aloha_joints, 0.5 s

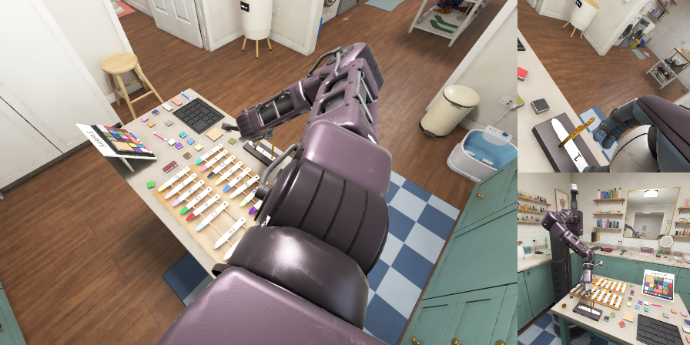R joints 11 85 -55 97 32 -63 129, 316 -546 109, 5 -3 -100, 7 -100 3, 26, tips 13 20 105, 20 58 105, 6 59 106, -8 34 54, -18 32 49. Torso joints 817. Base. Head -64 56. Camera 82 -67 706, 24 -50 -83, -90 -44 0
[0.199, 1.485, -0.954, 1.701, 0.565, -1.099, 2.246, 0.33, 0.013, 0.020, 0.105, 0.020, 0.058, 0.105, 0.006, 0.059, 0.106, -0.008, 0.034, 0.054, -0.018, 0.032, 0.049, 0.817, 0.000, 0.000, 0.000, -1.121, 0.976]

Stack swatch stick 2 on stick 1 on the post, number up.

[0.115, 1.538, -1.018, 1.852, 0.297, -0.935, 2.245, 0.33, 0.013, 0.019, 0.105, 0.020, 0.059, 0.105, 0.006, 0.059, 0.106, -0.008, 0.034, 0.055, -0.018, 0.033, 0.050, 0.817, 0.000, 0.000, 0.000, -1.119, 0.976]
